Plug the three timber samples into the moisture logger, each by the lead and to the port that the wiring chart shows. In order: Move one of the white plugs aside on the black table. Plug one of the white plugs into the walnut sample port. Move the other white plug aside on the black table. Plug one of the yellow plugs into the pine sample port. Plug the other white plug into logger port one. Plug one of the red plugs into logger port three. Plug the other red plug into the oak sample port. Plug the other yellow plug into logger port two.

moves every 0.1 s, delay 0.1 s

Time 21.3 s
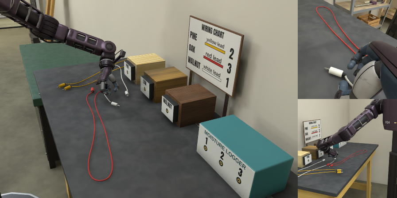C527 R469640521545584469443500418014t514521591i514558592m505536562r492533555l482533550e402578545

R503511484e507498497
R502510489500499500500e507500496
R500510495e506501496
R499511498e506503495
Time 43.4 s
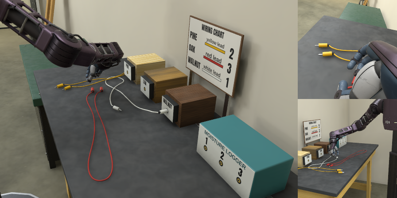C527 R439629536450585485470500595013t514521591i514558592m506536562r491534555l482534549e441573465

R456506540499477501500e505506555
R457508539500478501500e499508557
R463511534500481501500e493509553
R470513528500485501500e490509546
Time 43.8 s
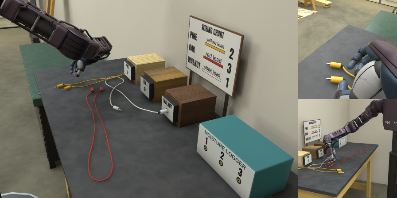C527 R420632551456584468441500581013t514521591i514558592m506536562r491534555l482534549e443575486

R481516517500491500500e491506531
R491517508e494504518
R498511502e497502508
R499504500501500500500e499501502
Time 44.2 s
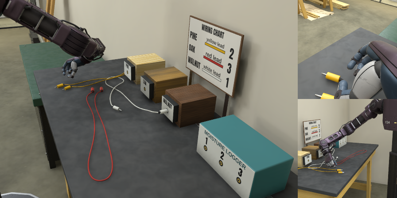C527 R412638558460583461430500571013t514521591i514558592m506536562r491534555l482534549e440578500

hold
hold
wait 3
R500500499
hold
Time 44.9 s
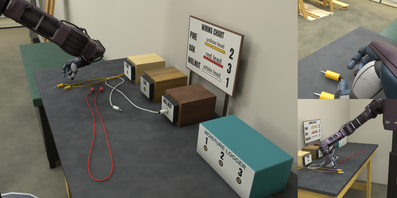C527 R412639559460583462430499571013t514521591i514558592m506536562r491534555l482534549e440578500

hold
hold
R490503498500499499500
R482508496499498499500
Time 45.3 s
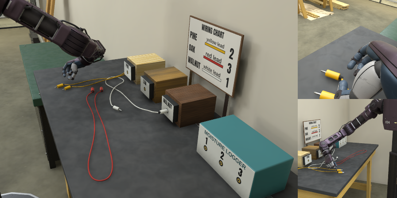C527 R412640558461583462430499571013t514521591i514558592m506536562r491534555l482534549e440578500

R479511495499498500500
R483512496500498500500
R489513497
R494513499
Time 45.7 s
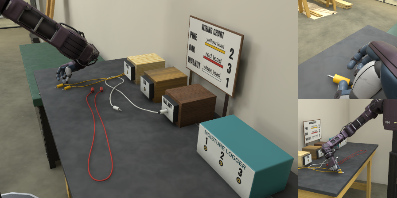C527 R405644557462583460427500569013t514521591i514558592m506536562r491534555l482534549e438581500

R496510502
R494506505
R493504506
R493504505t500505500i500495500l501499501
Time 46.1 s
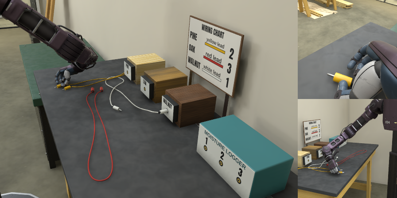C527 R403648558462583460427500569014t514521591i514558592m506536562r491534555l482534549e435584501

R496504503t500501500
R498503501i501495500
Rt500498500i501495500
Ri501495500
